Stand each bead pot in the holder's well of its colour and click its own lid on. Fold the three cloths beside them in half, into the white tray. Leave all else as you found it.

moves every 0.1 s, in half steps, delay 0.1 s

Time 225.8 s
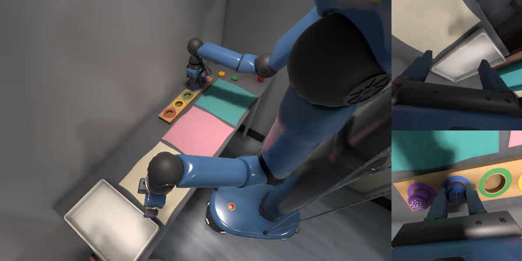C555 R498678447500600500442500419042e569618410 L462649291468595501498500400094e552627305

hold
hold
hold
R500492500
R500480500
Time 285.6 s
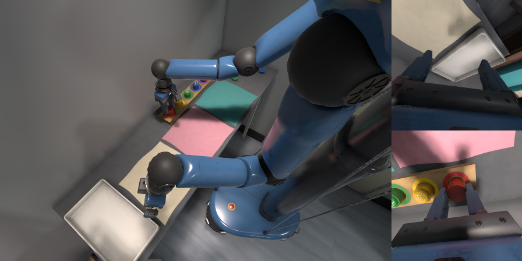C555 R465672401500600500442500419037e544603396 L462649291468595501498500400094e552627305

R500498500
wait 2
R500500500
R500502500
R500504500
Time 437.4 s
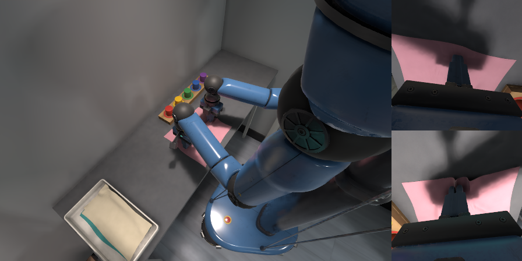C555 R515685394500600501580500440002e593628373 L487684356500600500420500561000e531627290

L500498500500500500540
L500500500500500500532
hold
hold
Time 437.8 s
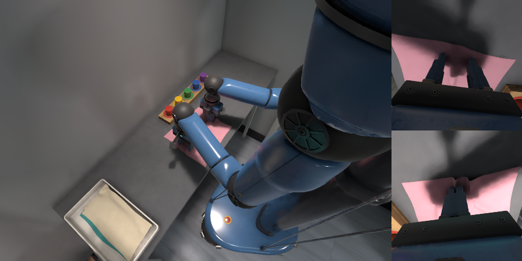C555 R515685394500600501580500440002e593628373 L487684356500600500420500561048e531627290

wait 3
L500502500
L500504500
L500506500
L499506501
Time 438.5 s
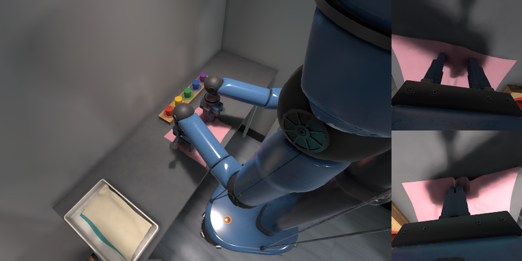C555 R515685394500600501580500440002e593628373 L487685356500600500420500561048e531627290

L499506501
L499504501
hold
hold
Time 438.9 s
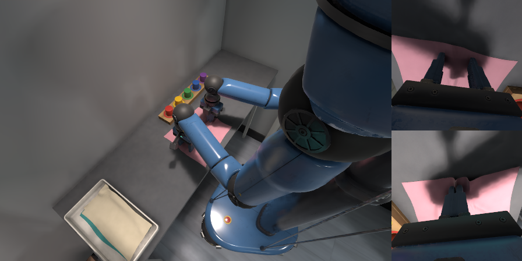C555 R515685394500600501580500440002e593628373 L487685356500600500420500561048e531627290

L499504501500500500493
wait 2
L499504501500500500504
hold
L500504500500500500497
hold
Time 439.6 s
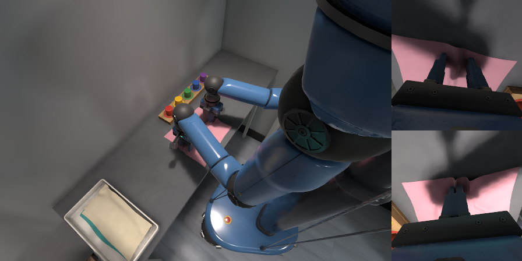C555 R515685394500600501580500440002e593628373 L486685357500600499420500561042e531627290

L500504500501500499492
hold
L500504500500500500500
hold
L500504500500500500492
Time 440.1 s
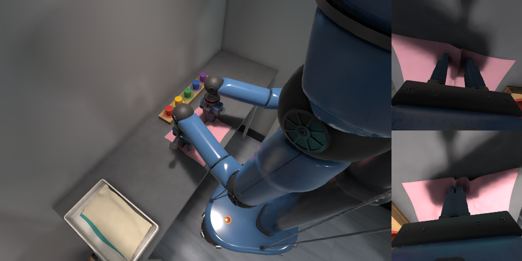C555 R515685394500600501580500440002e593628373 L486685357500600500420500561035e531627290

hold
hold
hold
L500504500500500500493
hold
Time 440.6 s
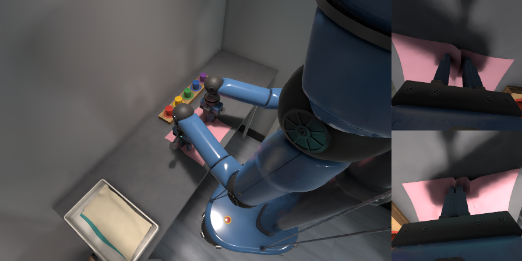C555 R515685394500600501580500440002e593628373 L486685357500600500420500561027e531627290

hold
hold
L501504499500500500492
hold
hold
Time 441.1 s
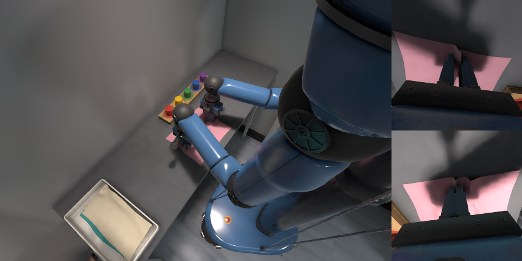C555 R515685394500600501580500440002e593628373 L486685357500600500420500561014e531627290

hold
L500504500500500500494
hold
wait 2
L500504500499500499495
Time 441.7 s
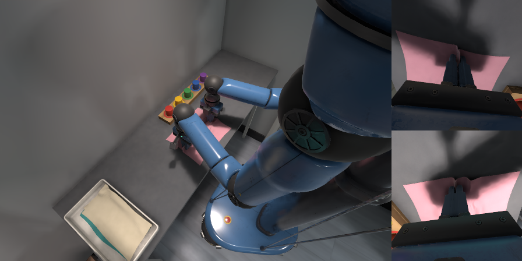C555 R515685394500600501580500440002e593628373 L486685357499600500420500561007e531627290

hold
hold
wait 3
R500500500 L501500499
R500494500499502501500 L501494499500502500500
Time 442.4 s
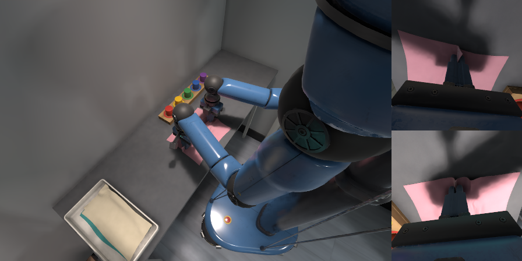C555 R515685394500600501580500440002e593628373 L486685357500600499420500561003e531627290

R500488500 L500488500
R500484500500502500500 L501484501
R500478500 L501478501
R500472500 L500472500
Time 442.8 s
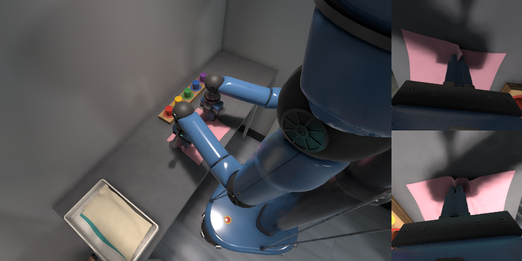C555 R515683394500600500579500439002e593628373 L487683357500600499421500561003e531627290

R500468500 L500468500
R500464500 L500464500
R500462500 L500462500
R500462500 L500462500
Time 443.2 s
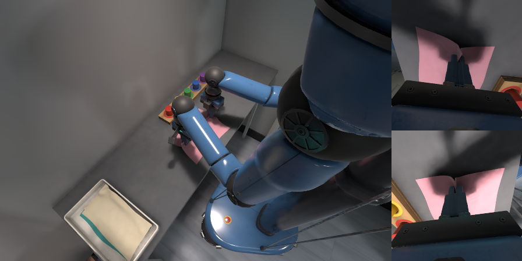C555 R515675394499600500579501439002e592628373 L487675357500600500421500561003e531627291

R501462499 L500462500501500501500
R500462500501500501500 L500460500
R500462500504500504500 L500460500504500504500
R500460500506500506500 L500462500506500506500
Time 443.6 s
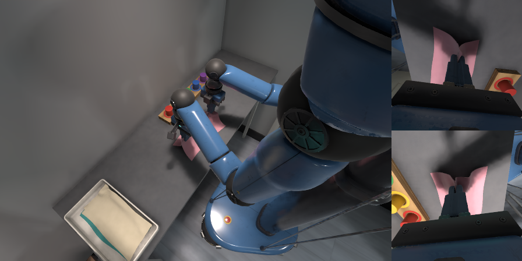C555 R515667394498600501579502439002e591627374 L487666357499600501421498561003e530627291

R500462500506500508500 L500462500506500508500
R500462500507500510500 L500462500507500510500
R500462500507500510500 L501462501507500510500
R500462500509500511500 L499462501509500511500
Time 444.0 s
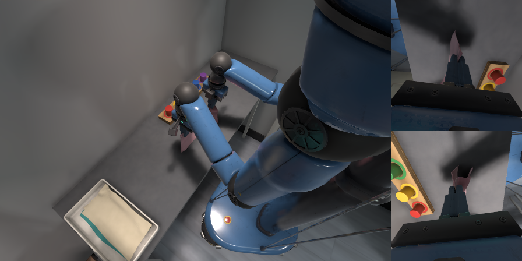C555 R515658394492599506579510439002e593628373 L487658357492599506421490561003e531627290

R499462501509500511500 L496462501509500511500
R496462501509500511500 L497462503509500511500
R497468503509500511500 L497466503509500511500
R499472501509500511500 L499472501509500511500
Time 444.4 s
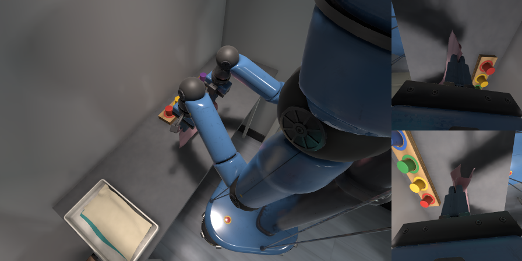C555 R515650394483598513577521440002e594628373 L486649357484598513423479560003e532628288

R499476501507500510500 L499478501506500508500
R499482501506500506500 L499482501504500507500
R499490501504500504500 L499488501503500506500
R497494500 L499494501503500503500
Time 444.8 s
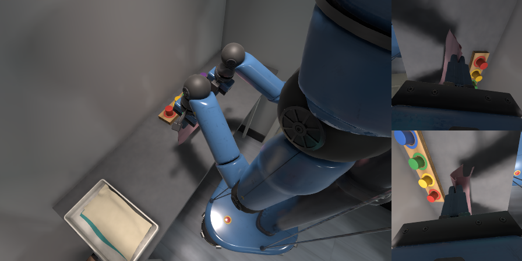C555 R514645395477596518576529441002e596628372 L486645358477596517424472559003e533628287

hold
hold
hold
hold
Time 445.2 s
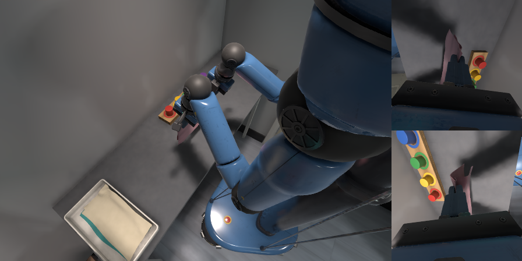C555 R514644394477596518575529441002e596628372 L485644358477596518424471559003e534628287

hold
hold
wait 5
B500500503
B500500510
